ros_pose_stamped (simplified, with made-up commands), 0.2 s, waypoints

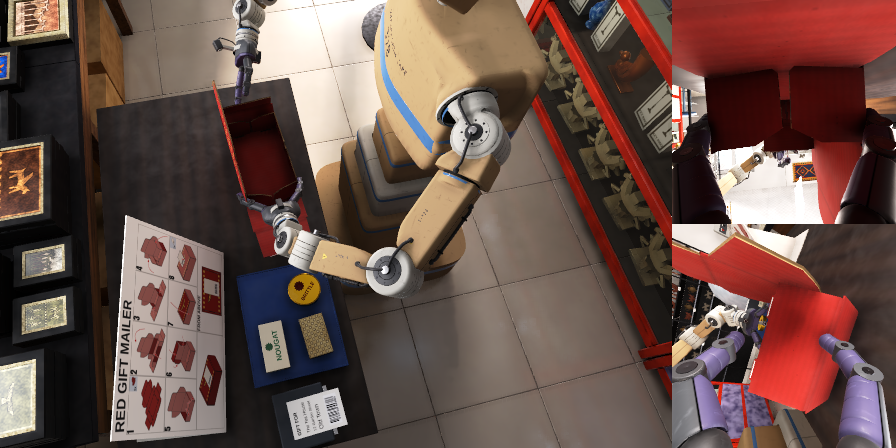R 453 -142 122, 27 92 -27, 28 -35 -90, 77, tips 0 -49 146, 0 45 150. L 424 100 47, 9 -88 -47, 100 9 3, 126, tips 0 82 142, 0 -76 145. Base. Camera 441 700 1191, -13 -38 -92, -97 23 4
right_pose: {position: {x: 0.4533, y: -0.1421, z: 0.1216}, orientation: {x: -0.797, y: -0.037, z: -0.194, w: 0.571}}
right_gripper: {position: 0.0768}
right_thumb: {thumb_x: 0.0000, thumb_y: -0.0486, thumb_z: 0.1465}
right_index: {index_x: 0.0000, index_y: 0.0447, index_z: 0.1496}
left_pose: {position: {x: 0.4244, y: 0.1003, z: 0.0473}, orientation: {x: 0.586, y: 0.626, z: -0.337, w: 0.389}}
left_gripper: {position: 0.1261}
left_thumb: {thumb_x: 0.0000, thumb_y: 0.0820, thumb_z: 0.1418}
left_index: {index_x: 0.0000, index_y: -0.0756, index_z: 0.1449}
base: {forward: 0.0000, left: 0.0000, turn_left: 0.000}

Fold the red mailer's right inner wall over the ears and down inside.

right_pose: {position: {x: 0.4503, y: -0.1217, z: 0.1183}, orientation: {x: -0.798, y: -0.034, z: -0.199, w: 0.568}}
right_gripper: {position: 0.0833}
right_index: {index_x: 0.0000, index_y: 0.0520, index_z: 0.1476}
left_pose: {position: {x: 0.4238, y: 0.0953, z: 0.0453}, orientation: {x: 0.587, y: 0.625, z: -0.339, w: 0.387}}
left_thumb: {thumb_x: 0.0000, thumb_y: 0.0649, thumb_z: 0.1485}
left_index: {index_x: 0.0000, index_y: -0.0459, index_z: 0.1524}
base: {forward: 0.0000, left: -0.0001, turn_left: 0.000}
